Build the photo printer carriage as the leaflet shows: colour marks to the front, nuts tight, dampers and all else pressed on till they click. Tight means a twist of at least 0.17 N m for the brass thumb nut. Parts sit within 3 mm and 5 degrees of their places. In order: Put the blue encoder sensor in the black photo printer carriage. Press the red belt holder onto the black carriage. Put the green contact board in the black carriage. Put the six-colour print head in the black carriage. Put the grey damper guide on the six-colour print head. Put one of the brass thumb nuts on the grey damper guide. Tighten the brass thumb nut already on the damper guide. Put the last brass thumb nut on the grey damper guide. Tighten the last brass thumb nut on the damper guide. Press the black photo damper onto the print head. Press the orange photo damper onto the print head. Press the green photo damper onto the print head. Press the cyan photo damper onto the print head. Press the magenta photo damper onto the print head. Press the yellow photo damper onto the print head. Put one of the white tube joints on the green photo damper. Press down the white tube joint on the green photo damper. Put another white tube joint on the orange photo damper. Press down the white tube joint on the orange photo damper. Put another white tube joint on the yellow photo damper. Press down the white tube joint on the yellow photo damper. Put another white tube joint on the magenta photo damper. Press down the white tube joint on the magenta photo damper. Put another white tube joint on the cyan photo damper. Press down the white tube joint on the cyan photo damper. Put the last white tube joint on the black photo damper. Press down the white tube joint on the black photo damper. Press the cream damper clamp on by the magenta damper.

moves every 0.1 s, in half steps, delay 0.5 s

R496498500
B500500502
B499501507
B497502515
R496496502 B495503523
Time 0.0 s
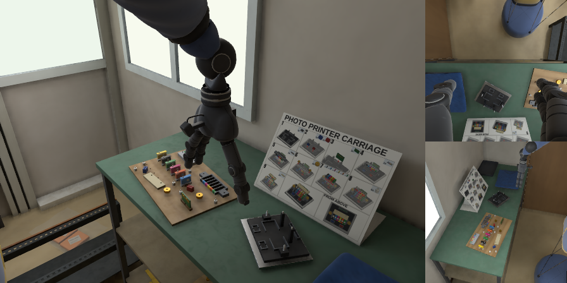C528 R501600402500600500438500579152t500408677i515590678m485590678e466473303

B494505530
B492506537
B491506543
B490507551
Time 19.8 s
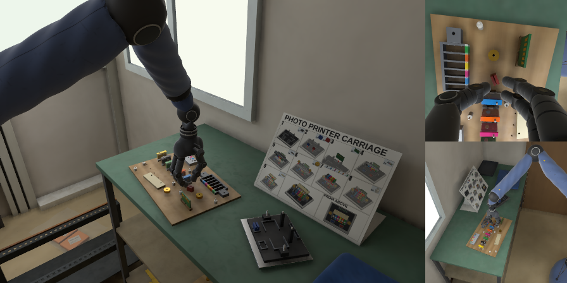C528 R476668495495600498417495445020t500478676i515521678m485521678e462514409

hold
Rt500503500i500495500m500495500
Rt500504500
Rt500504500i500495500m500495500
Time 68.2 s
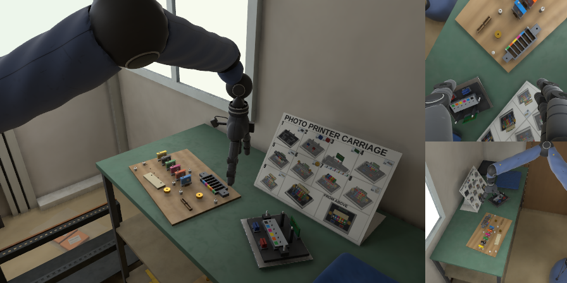C528 R517637476500600502522498598152t500408677i515590678m485591678e466517379

R475568531500458500500
R483562518500466500500
R492552506502482498500
R496540500502494498500
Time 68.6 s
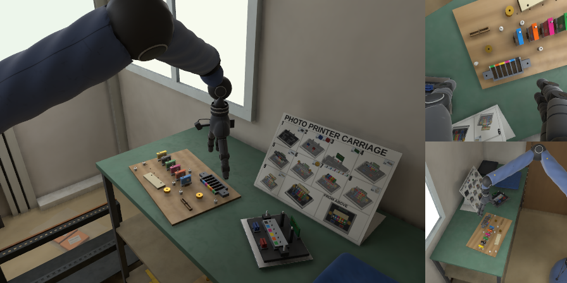C528 R503647496500600501474499597152t500408677i515590678m485591678e466518397

R498518498
R498502498
hold
hold
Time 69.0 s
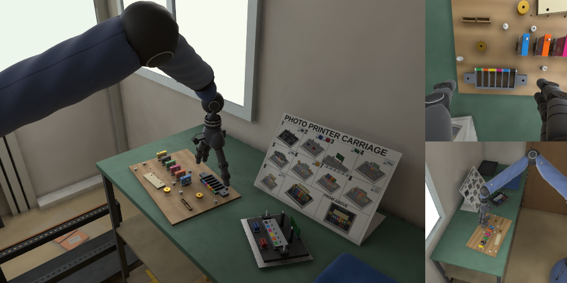C528 R499662503500600499447500585152t500408677i515590678m485591678e467524409

hold
hold
R500498498
R500498496
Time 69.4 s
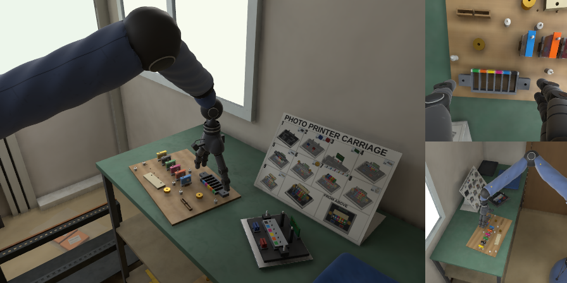C528 R499667503501600500446500584152t500408677i515590678m485591678e467527410

hold
R498496496
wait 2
Rt500490495i500510496m500510496
hold
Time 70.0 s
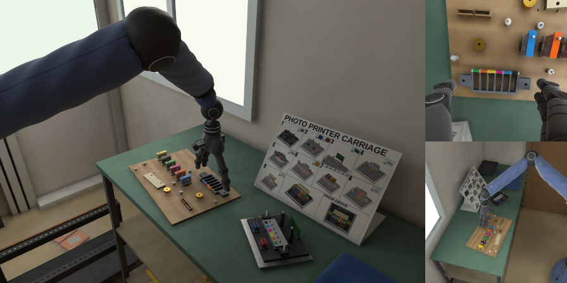C528 R499667503501600500446500584152t500408677i515590678m485591678e468527410

Ri500508496m500508496
hold
hold
hold
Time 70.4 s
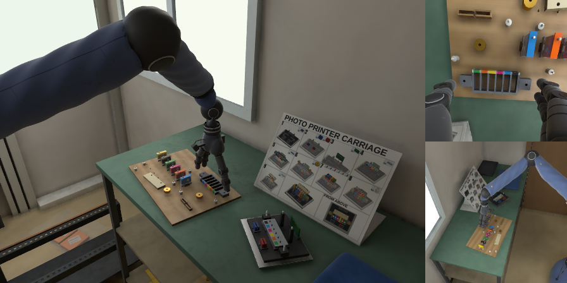C528 R499667503501600500446500584152t500408677i515591678m485591678e468526410

hold
hold
hold
R500514498500500502500
R502532496
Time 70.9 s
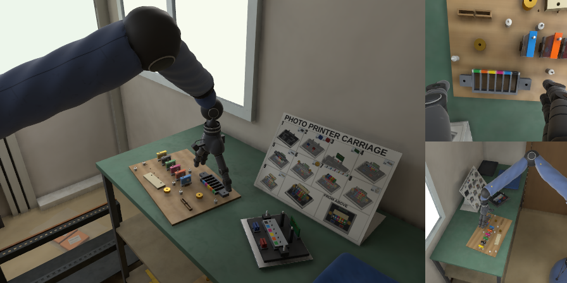C528 R499667503501600500446500584152t500398672i515600673m485601673e468526410

R502536498
R500524500502500500500
R498510498
R496500496
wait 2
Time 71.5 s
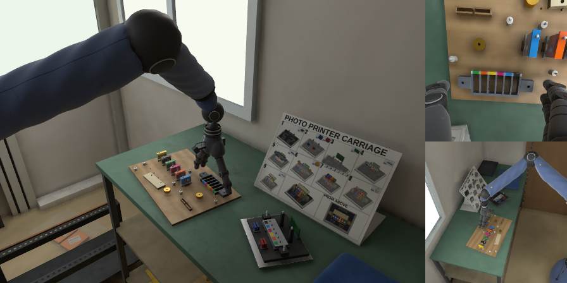C528 R499671502499600500446500584152t500398672i515601673m485601673e468529411

R500498500t500512505i500488505m500488505
Rt500514507i500487506m500487506
Rt500509504i500491504m500490504
Rt500508504i500492503m500493503
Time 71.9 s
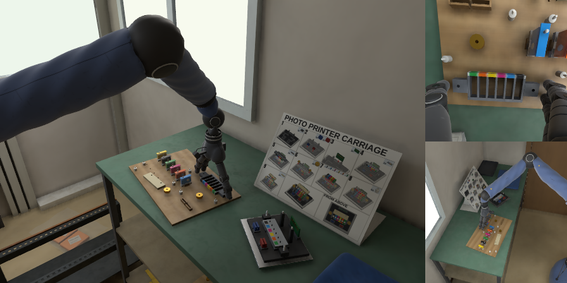C528 R499674503499600500447499584152t500398672i515601673m485601673e469530411

R498498498t500514505i500489504m500489504
Rt500519507i500486505m500486505
hold
Rt500517506
